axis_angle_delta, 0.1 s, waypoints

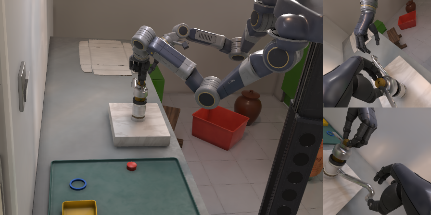R 548 -209 201, 27 21 -94, 74 57 34, 46, tips 15 17 124, 24 77 125, 7 77 125, -10 40 66, -21 39 60. L 534 -37 227, 0 0 -100, -17 99 0, 19, tips 15 -30 124, 24 -63 125, 6 -65 125, -10 -40 63, -21 -39 57. Base. Camera 375 1434 884, 4 -89 -46, -99 -11 11

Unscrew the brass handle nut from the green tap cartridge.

right position: 0.0 -0.1 0.0; gripper: 4.6; thumb: 0.0 -0.1 0.0; index: 0.0 0.0 0.0; middle: 0.0 0.0 0.0; ring: 0.0 0.0 0.1; little: 0.0 0.0 0.1
left position: 0.0 -0.1 -0.1; rotation: 0.00 0.00 1.00 29.1; gripper: 0.4; thumb: 0.2 -1.1 -0.2; index: -0.1 0.5 -0.1; middle: -0.1 0.5 -0.2; ring: 0.0 0.0 -0.2; little: 0.0 -0.1 -0.2
base: 0.0 0.0 0.0
